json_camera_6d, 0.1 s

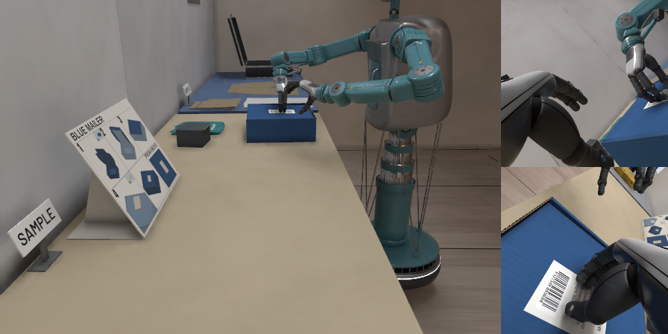R 144 -257 1869, 4 93 36, -11 36 -93, 31, tips 15 24 125, 21 70 126, 4 71 125. L 171 -251 1632, -51 47 73, 50 85 -20, 80, tips 15 1 124, 21 -94 126, 4 -94 125. Base. Camera 503, -2 -94 -34
{"right": {"position": [0.144, -0.257, 1.869], "rotation": [0.993, 0.007, -0.115, -0.110, 0.361, -0.926], "gripper": 0.031, "thumb": [0.015, 0.024, 0.125], "index": [0.021, 0.070, 0.126], "middle": [0.004, 0.071, 0.125]}, "left": {"position": [0.171, -0.251, 1.632], "rotation": [0.707, -0.260, 0.658, 0.495, 0.846, -0.198], "gripper": 0.080, "thumb": [0.015, 0.001, 0.124], "index": [0.021, -0.094, 0.126], "middle": [0.004, -0.094, 0.125]}, "base": [0.000, 0.000, 0.000]}

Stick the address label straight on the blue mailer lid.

{"right": {"position": [0.130, -0.253, 1.871], "rotation": [0.993, 0.008, -0.119, -0.113, 0.372, -0.921], "gripper": 0.033, "thumb": [0.015, 0.024, 0.124], "index": [0.021, 0.071, 0.126], "middle": [0.004, 0.076, 0.128]}, "left": {"position": [0.170, -0.251, 1.632], "rotation": [0.707, -0.261, 0.657, 0.496, 0.846, -0.198], "gripper": 0.079, "thumb": [0.015, 0.000, 0.124], "index": [0.021, -0.094, 0.126], "middle": [0.004, -0.094, 0.125]}, "base": [0.000, 0.000, 0.000]}
